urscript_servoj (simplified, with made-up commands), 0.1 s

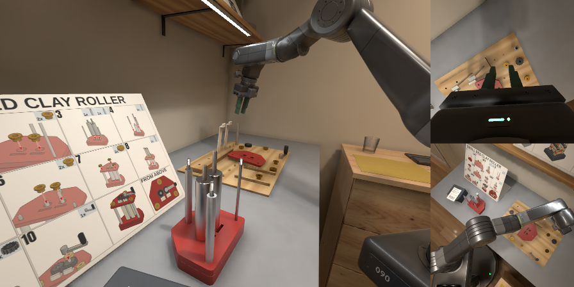R joints 70 56 35 2 74 -6, 266 -721 190, 12 -23 -97, -89 -45 0, 28. Torso joints 424. Base. Camera 561 150 291, -20 -94 -28, -98 19 4
servoj([1.2130, 0.9792, 0.6078, 0.0290, 1.2938, -0.1105])
rq_move(190)
set_torso([0.424])
set_base([0.000, 0.000, 0.0000])

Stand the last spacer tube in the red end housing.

servoj([1.2507, 1.1292, 0.3452, 0.0289, 1.4044, -0.1010])
set_base([0.000, 0.000, 0.0001])
